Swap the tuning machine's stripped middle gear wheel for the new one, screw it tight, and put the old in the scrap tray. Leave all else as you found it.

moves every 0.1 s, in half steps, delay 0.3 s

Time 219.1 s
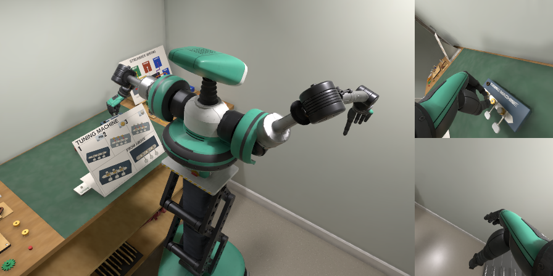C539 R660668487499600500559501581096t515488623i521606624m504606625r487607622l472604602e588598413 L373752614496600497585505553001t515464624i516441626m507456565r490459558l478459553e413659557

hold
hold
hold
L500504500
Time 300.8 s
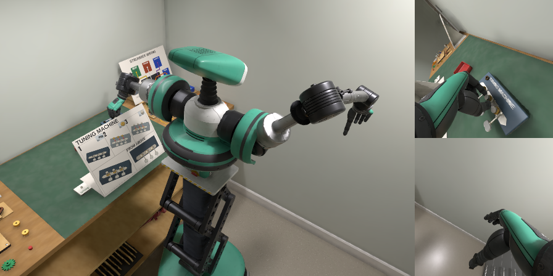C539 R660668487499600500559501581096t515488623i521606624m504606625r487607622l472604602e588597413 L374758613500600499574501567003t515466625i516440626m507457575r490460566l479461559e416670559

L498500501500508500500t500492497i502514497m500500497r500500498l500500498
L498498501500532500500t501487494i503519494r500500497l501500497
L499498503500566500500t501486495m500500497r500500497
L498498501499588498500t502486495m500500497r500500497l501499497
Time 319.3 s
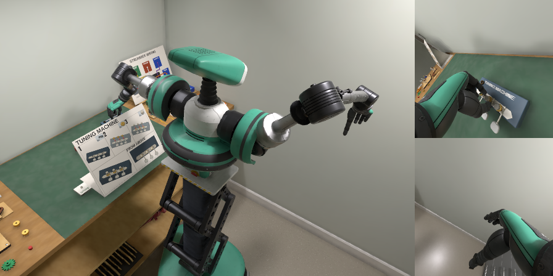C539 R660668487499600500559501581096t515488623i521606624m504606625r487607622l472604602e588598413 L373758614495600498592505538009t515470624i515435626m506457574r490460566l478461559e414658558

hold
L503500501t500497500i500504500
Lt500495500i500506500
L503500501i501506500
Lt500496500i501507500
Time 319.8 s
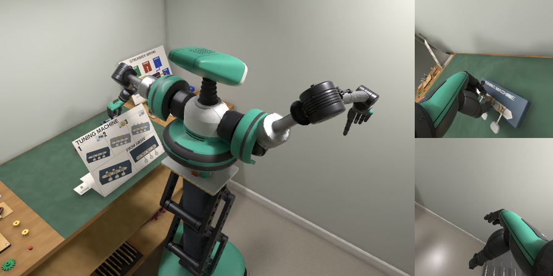C539 R660668487499600500559501581096t515488623i521606624m504606625r487607622l472604602e588598413 L373757614495600498592505538009t515470624i515435626m506457574r490460566l478461559e414659558

Lt500496500i500501499
L501500502500508500500t500498500i500501499
L501500502500546500500t501489496i503516494m500500499r500500499l500500499
L496500498500588500500t502479491i505528489m500500497r500500497l500500497
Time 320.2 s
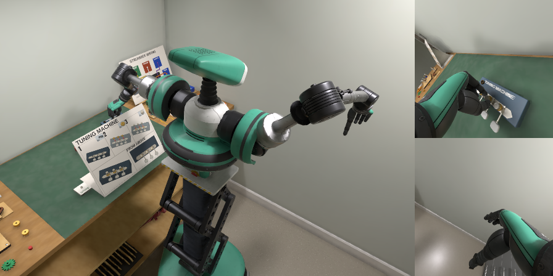C539 R660668487499600500559501581096t515488623i521606624m504606625r487607622l472604602e588598413 L374757614495600498592506538002t515465625i516440627m506457574r490460566l478461559e414659558

L496498493499600498500t504471486i507535483l501500497
L498498492499594498500m500500497r500500497
L498498492499582498500i506532484m500500497r500500497l501499498
L499498494499570498500i506531484m500500497l500499498
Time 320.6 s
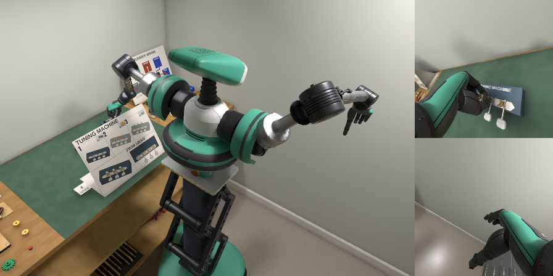C539 R660668487499600500559501581096t515488623i521606624m504606625r487607622l472604602e588598413 L373758614494600501599506488000t517464624i516443626m506457571r491460563l479461557e417645560

L499498494499550498500t496472487m500500497r499500497l500500498
L500500496500526500500t493472487i506532483m500500497l500500498
Lm500500497r500499497l500499498
hold
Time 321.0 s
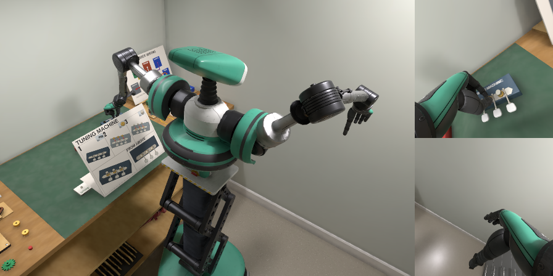C539 R660668488499600500559501581096t515488623i521606624m504606625r487607622l472604602e588598413 L373758613496600503581505442000t524462624i516443626m507456568r490460560l479460554e417639558

Lt490473487m500499497r500499498l500499498
Lt495485494i504519492m500500499l500500499
Lt499499500i500502500m500500501r500501501l500501501
Lt500501500i499500500
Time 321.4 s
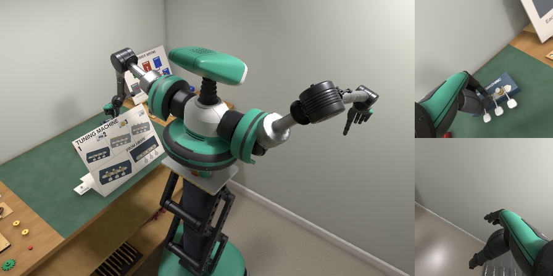C539 R660668488499600500559501581096t515488623i521606624m504606625r487607622l472604602e588598413 L373758613495600503579505439000t524462624i516443626m507456564r490459557l478459552e416640558

Lt499501500i497500499l500500501
L500500500t499502500i499500499
Lt499502500i499499499
Lt496507500i498495499m500500502r500500502l500500502
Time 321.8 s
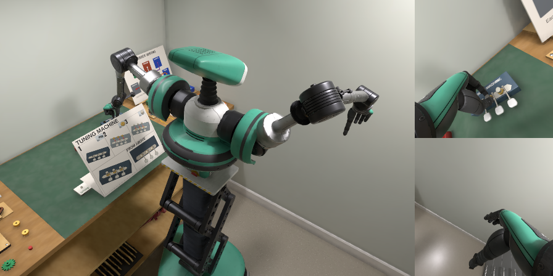C539 R660668487499600500559501581096t515488623i521606624m504606625r487607622l472604602e588598413 L373758613496600503579505439001t525464624i517440627m507456565r490460558l478460553e416639557

Lt494505501r500500504
Lt493503500i499497499m500500502r500501503l501502503
Lt495501500m500500502r500500502l501502503
L500490500i500501500m500500502r500500502l501501504
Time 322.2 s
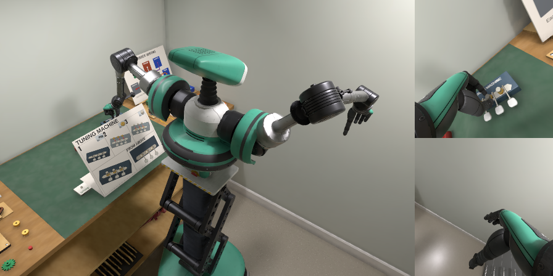C539 R660668487499600500559501581096t515488623i521606624m504606625r487607622l472604602e588598413 L373758613495600503579505439008t521469624i515436626m507456567r490460560l478459554e416640557

L500474500m500500502r500500502
L500462500t499500500m500500502r500500502
L500458500m499500502r500500502l500500501
L500468500m499500502
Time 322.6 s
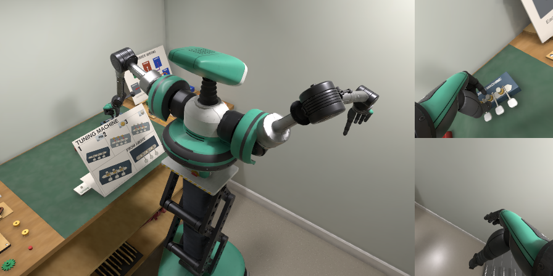C539 R660668487499600500559501581096t515488623i521606624m504606625r487607622l472604602e588598413 L373755613495600503579506439009t516470624i515436625m507456569r490460564l479461559e416637557

L500484500m500500502
Lm500500502
Lm500500502
Lm500500502
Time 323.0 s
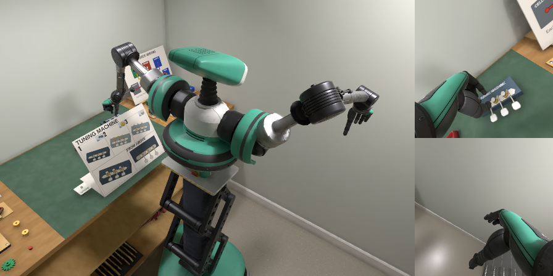C539 R660668487499600500559501581096t515488623i521606624m504606625r487607622l472604602e588598413 L373749613495600503579506439009t515470624i515436625m506456572r490460565l479461559e418632557

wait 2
Lt500501500i500499500
Lt499509502i499489502
Lt499523503i499474502
Lt500534500i500466499
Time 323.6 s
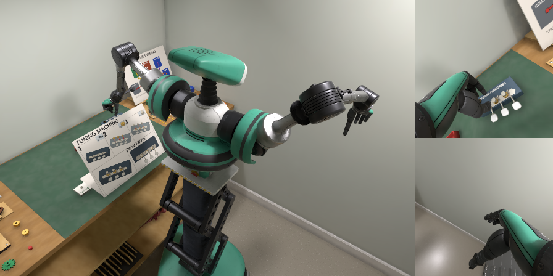C539 R660668487499600500559501581096t515488623i521606624m504606625r487607622l472604602e588598413 L373749613495600503579506439009t515470624i515436625m506457574r490460565l479461559e418632557

Lt501532497i501472496
hold
hold
Lt500503499
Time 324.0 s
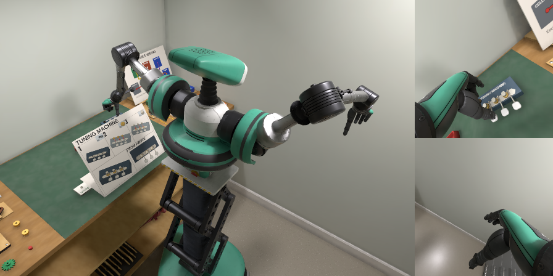C539 R660668487499600500559501581096t515488623i521606624m504606625r487607622l472604602e588598413 L373749613495600503579506439053t515498626i514404627m506456574r490460565l479461559e418632557

Li500497499
Lt500494501i500502500
L487504494499498498500t500488501i500509501
L473508486498496497500t500486501i500512501
L465512479498494497500t500488496i500507499
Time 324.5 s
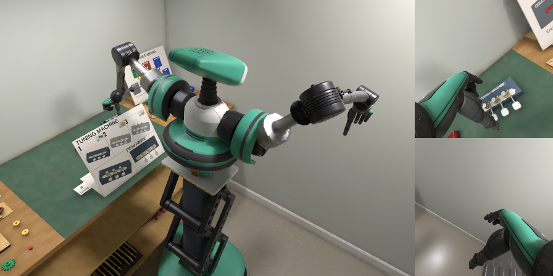C539 R660668487499600500559501581096t515488623i521606624m504606625r487607622l472604602e588598413 L373749613495600503579506439070t515512623i515397624m506456574r490460565l479461559e418632557

L462512478498494497500t500489489
L461514481498494497500t500488484i500506490
L461514481498492497500t500491486i500511482
L466514481t501489492i501510484
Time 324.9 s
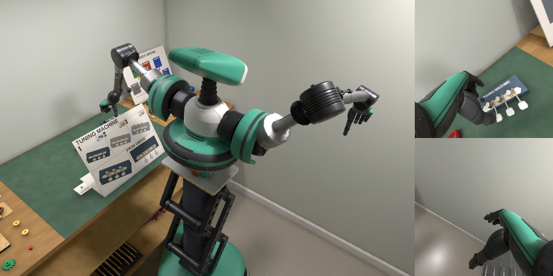C539 R660668487499600500559501581096t515488623i521606624m504606625r487607622l472604602e588598413 L367751610497600502581503441046t516494622i515410626m506456574r490460565l479461559e417635557

L472516484499496498500t501490497i501509491
L483518491499496498500t501495499i502510498
L493522495t500499500i501505500
L500516500i501504500
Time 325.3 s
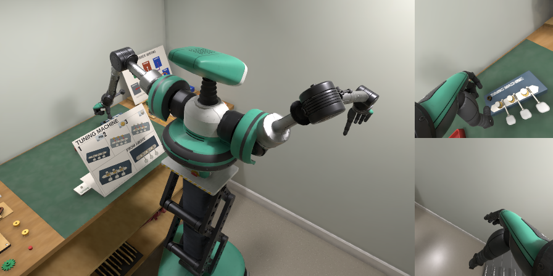C539 R660668487499600500559501581096t515488623i521606624m504606625r487607622l472604602e588598413 L360754606499600500583501444028t516482607i516422609m506456574r490460565l479461559e415638556

Li500502500
Lt500497500
Lt500497499i500503499
Lt500499500i500500501
